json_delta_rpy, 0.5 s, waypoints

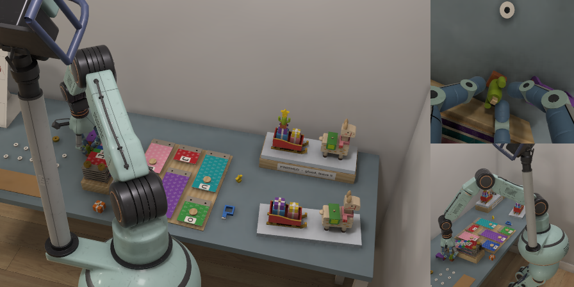R 393 377 41, -1 -1 -100, 100 -3 -1, 25, tips 0 -30 147, 13 7 147, -13 8 147. Base. Camera -800 -402 1354, 69 18 -70, 25 -97 -1

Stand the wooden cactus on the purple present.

{"arm": {"position": {"x": 0.0, "y": 0.2, "z": 0.5}, "grip": 0.06, "thumb": {"thumb_x": 0.0, "thumb_y": 9.0, "thumb_z": 0.0}, "index": {"index_x": -7.7, "index_y": -4.4, "index_z": 0.2}, "middle": {"middle_x": 8.4, "middle_y": -5.0, "middle_z": 0.3}}, "base": {"forward": 0.0, "left": 0.1, "turn_left": 0.0}}
